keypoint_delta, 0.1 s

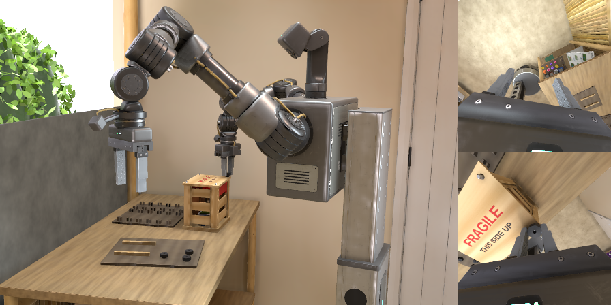R 1 412 2152, 0 100 0, 69 0 72, 26. L -205 235 1098, 1 100 0, -62 1 78, 80. Base. Camera 618, 0 15 99, 100 -2 0

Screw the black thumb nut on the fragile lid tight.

R500499500500500485500500515 L500500500 B500500500
